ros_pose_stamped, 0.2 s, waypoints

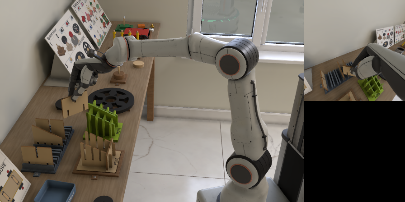R 560 -463 243, 49 13 -86, 33 -94 4, 0, tips 21 57 176, 23 77 177, 9 65 89, -15 61 80, -31 59 72. Base. Camera 635 891 1023, -23 -82 -52, -96 26 1
pose: {position: {x: 0.5601, y: -0.4631, z: 0.2431}, orientation: {x: -0.951, y: -0.166, z: -0.260, w: 0.024}}
gripper: {position: 0.0000}
thumb: {thumb_x: 0.0213, thumb_y: 0.0568, thumb_z: 0.1755}
index: {index_x: 0.0232, index_y: 0.0771, index_z: 0.1773}
middle: {middle_x: 0.0092, middle_y: 0.0646, middle_z: 0.0892}
ring: {ring_x: -0.0147, ring_y: 0.0607, ring_z: 0.0797}
little: {little_x: -0.0313, little_y: 0.0592, little_z: 0.0723}
base: {forward: 0.0000, left: 0.0000, turn_left: 0.000}

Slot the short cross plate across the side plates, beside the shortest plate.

pose: {position: {x: 0.5412, y: -0.4320, z: 0.2438}, orientation: {x: -0.933, y: -0.244, z: -0.259, w: 0.052}}
thumb: {thumb_x: 0.0253, thumb_y: 0.0866, thumb_z: 0.1624}
index: {index_x: 0.0290, index_y: 0.0481, index_z: 0.1639}
middle: {middle_x: 0.0091, middle_y: 0.0645, middle_z: 0.0889}
ring: {ring_x: -0.0149, ring_y: 0.0603, ring_z: 0.0801}
little: {little_x: -0.0305, little_y: 0.0587, little_z: 0.0728}
base: {forward: 0.0002, left: -0.0001, turn_left: 0.000}
